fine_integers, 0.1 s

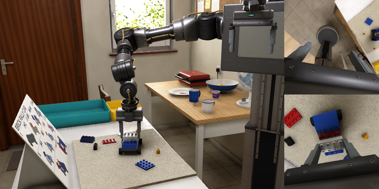R 379 -473 84, 1 0 -100, -52 85 -1, 62. L 314 -12 465, 0 0 -100, 0 -100 0, 110. Base. Camera 1257 219 560, -79 -56 -25, -57 82 -3
37889,-47309,8402,-8535,30174,-81,6232,31402,-1197,46455,31396,13,24,11000,0,0,0

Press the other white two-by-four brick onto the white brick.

37797,-47507,8478,-8537,30190,-51,5275,31607,-1484,46469,31418,14,-1,11000,-3,-1,4
